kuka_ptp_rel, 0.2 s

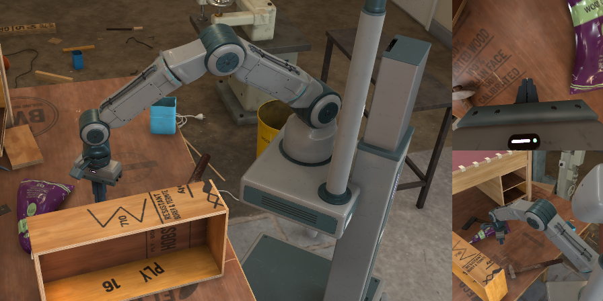R joints -58 49 -14 80 13 53 121, 454 461 59, 0 0 -100, 99 16 0, 0. Torso joints 451. Camera -342 1425 1137, 34 -73 -59, -89 -46 6

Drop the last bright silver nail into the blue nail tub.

PTP_REL {A1 0.01, A2 -0.07, A3 0.01, A4 0.10, A5 -0.01, A6 -0.05, A7 -0.01}
